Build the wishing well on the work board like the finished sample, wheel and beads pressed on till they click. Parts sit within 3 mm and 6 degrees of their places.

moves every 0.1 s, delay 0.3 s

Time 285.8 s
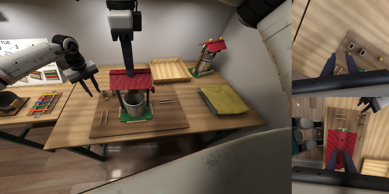C550 R487552326500600499490501600023e560500315 L427602345500600500569500572035e402534275 E484550

hold
R501503500
R501506500499500501500
R500508500
R500509500
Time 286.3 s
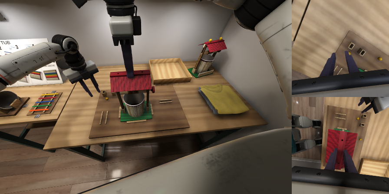C550 R487554327500600500489500599023e560502315 L427602345500600500569500573035e402534275 E484550

R500511500
R500511500
R500508501
R500505500
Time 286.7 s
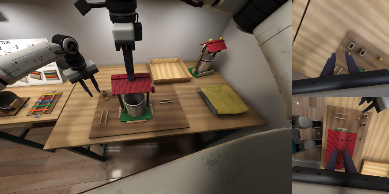C550 R487558327499600499489501599023e561503316 L427602345500600500569500573035e402534275 E484550

R500503500
hold
hold
R500501500500500500513
